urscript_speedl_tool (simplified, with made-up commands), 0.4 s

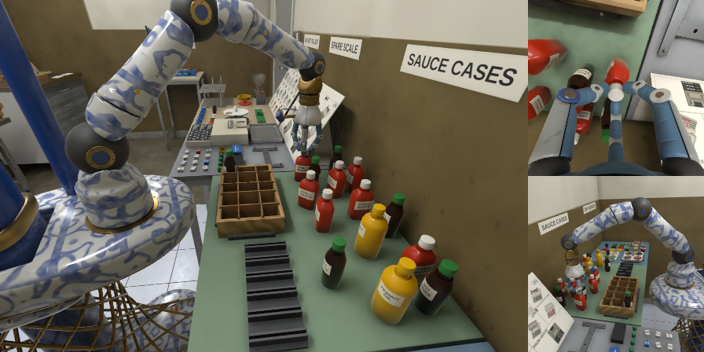R 136 343 725, 1 100 0, 26 0 96, 24, tips 0 -20 147, 17 10 147, -17 10 147. Base. Camera 465, 0 53 85, 100 0 0

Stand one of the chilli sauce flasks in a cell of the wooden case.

speedl(in_tool([-0.002, -0.001, 0.005, 0.00, 0.00, 0.00]), a=5)
rq_move(247)
set_thumb([0.000, 0.020, -0.008])
set_index([-0.025, -0.014, -0.013])
set_middle([0.023, -0.013, -0.013])
set_base([0.000, 0.000, 0.000])
